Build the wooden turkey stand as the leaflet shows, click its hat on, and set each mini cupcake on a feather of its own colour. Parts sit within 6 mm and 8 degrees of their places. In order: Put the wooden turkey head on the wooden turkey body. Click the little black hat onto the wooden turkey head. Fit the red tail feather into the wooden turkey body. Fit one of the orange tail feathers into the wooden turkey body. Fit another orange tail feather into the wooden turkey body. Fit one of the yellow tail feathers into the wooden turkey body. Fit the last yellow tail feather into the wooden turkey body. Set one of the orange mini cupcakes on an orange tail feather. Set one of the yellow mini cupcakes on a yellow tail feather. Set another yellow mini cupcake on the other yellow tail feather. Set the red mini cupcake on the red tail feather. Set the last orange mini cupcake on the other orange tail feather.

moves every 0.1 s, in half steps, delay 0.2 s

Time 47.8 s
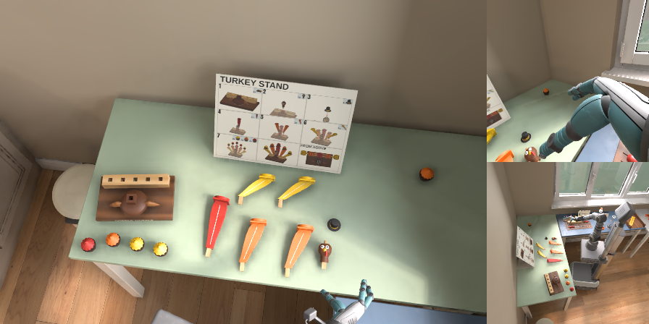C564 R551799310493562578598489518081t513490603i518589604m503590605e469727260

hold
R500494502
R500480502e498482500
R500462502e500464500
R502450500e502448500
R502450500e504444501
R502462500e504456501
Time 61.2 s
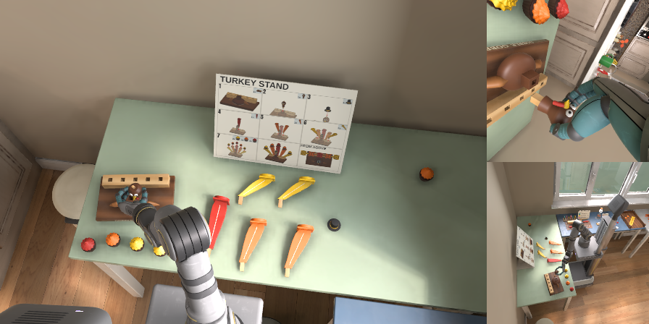C564 R407829386493543590401507489033t513516604i518562605m504562605e464732326

R485520512503494506500
hold
hold
hold
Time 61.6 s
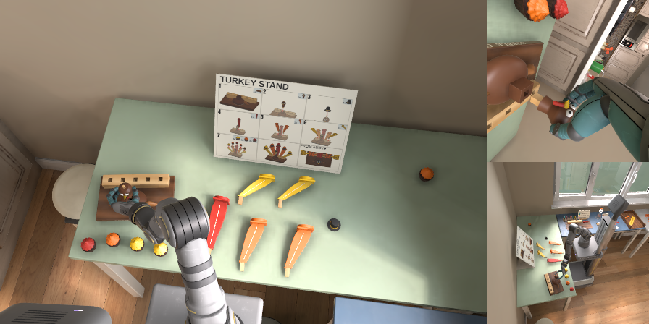C564 R404832388488541590401504485033t513516604i518562605m504562605e463738332

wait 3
R502498502
hold
Rt501516497m500493498
hold
R502498500
hold
hold
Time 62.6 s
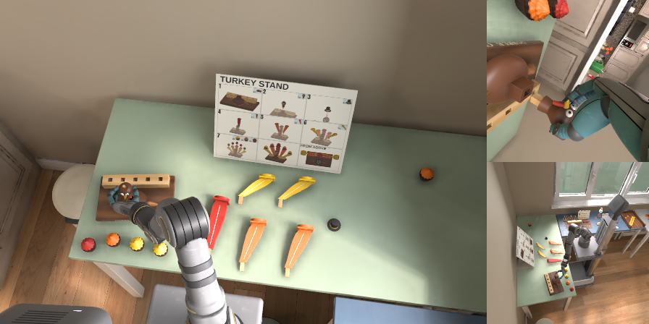C564 R404832388488541590401504485033t513516604i518562605m504562605e463738332

R502502500498500498500
R502504498494500497500
R502508498
R500508498
R502510500498500498500
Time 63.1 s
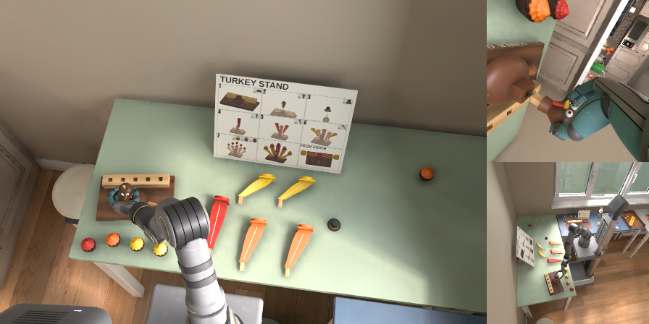C564 R404833388488543589401505485033t513516604i518562605m504562605e463738331

hold
R502506500
R502504500
R502504500
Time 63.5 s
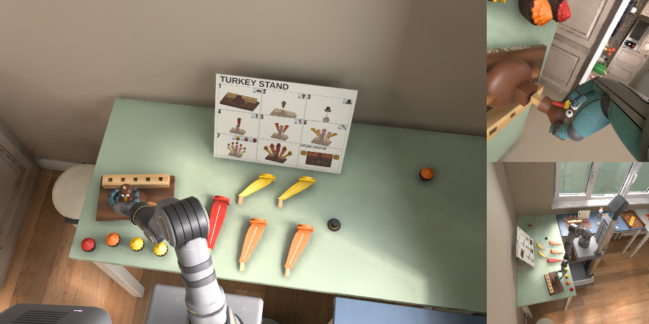C564 R404835388489544589401506485033t513516604i518562605m504562605e463739332

R502504502
R502504500
R502506500
R502506500
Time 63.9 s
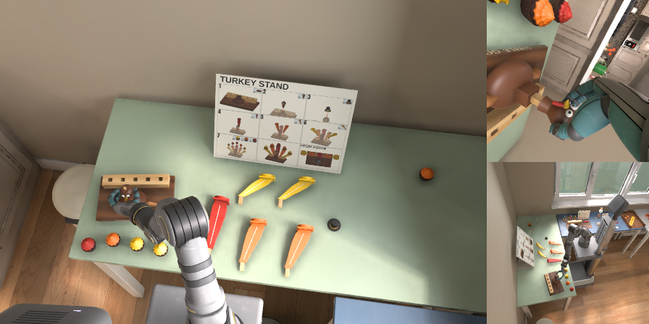C564 R404836388489544589401506485033t513516604i518562605m504562605e463740332

R502510500
R500510502
R500512500
R502512500
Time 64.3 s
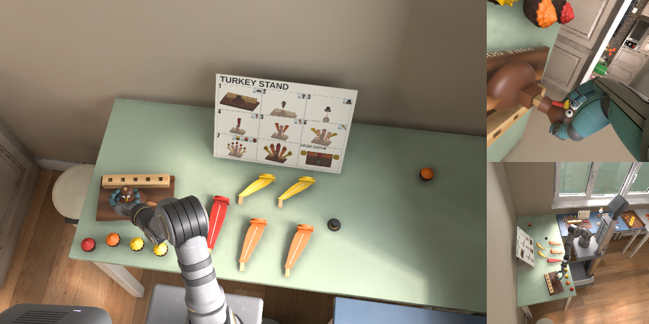C564 R404837388489544589401506485033t513516604i518562605m504562605e462741333

R502512500
R502510500
R502510500
hold
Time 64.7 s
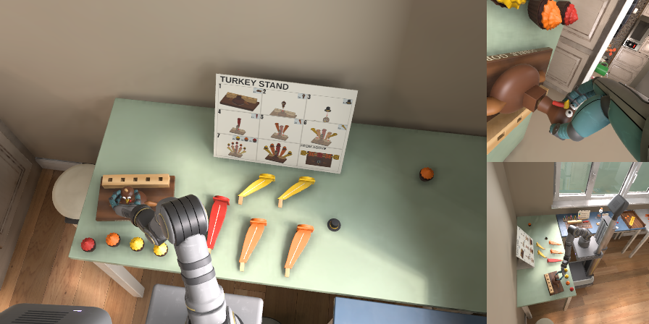C564 R404839388489544589401506485033t513516604i518562605m504562605e462742335

R502504500
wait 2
Rt501508499i500495499m500496499
Rt501500500i500501500m500499500
Rt500499500m500501500
Rt500499500i500502500m500502500
Rt500498500i500502500m500503500
Rt500497500i500503500m500503500
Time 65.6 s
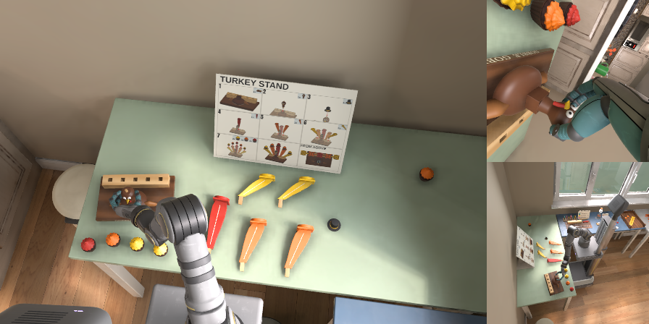C564 R404840388489544589401506485037t513514605i518563605m503564605e462743335

Rt500493500i500508500m500507500
Rt500494500i500507500
Rt500496500
hold
R503494490
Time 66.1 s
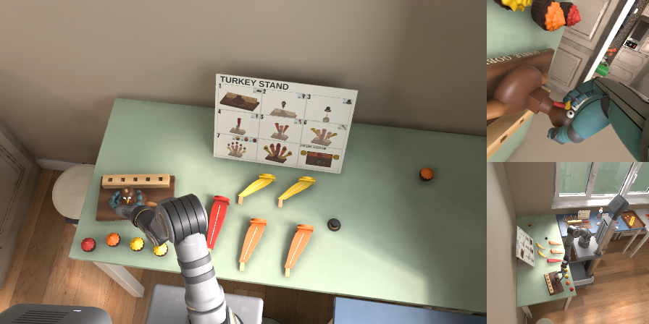C564 R404840388489544589401506485051t513507605i518571605m503570605e462743335

R504484473
R507468449
R510452426
R512436424t500501500i500499500m500499500
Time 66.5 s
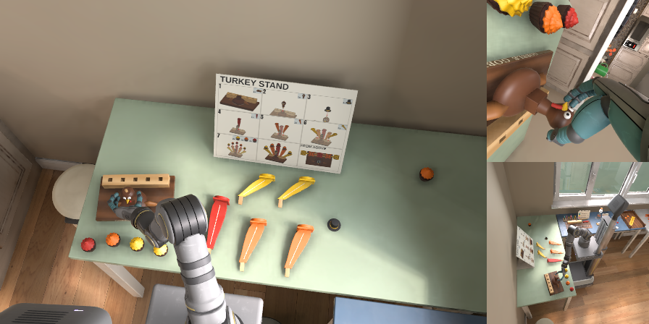C564 R405837383489544589401506485051t513507605i518571605m503571605e462741333

R510424440t500506500i500497500
R507430465t500503500i500498500m500498500
R504454485t500503500m500499500
R503478496t501509499i500494500m500496500
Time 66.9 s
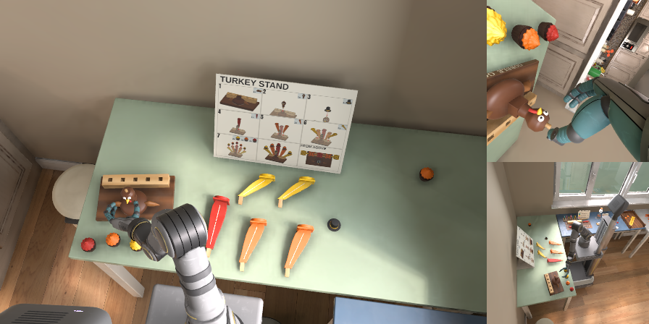C564 R406827374489544589401506485046t513511605i518569605m503570605e463730322

Rt500501500i500499500m500499500
Rt500507499i500495499m500497500
Rt500496500i500501500m500499500
Rt500497500 B500500499
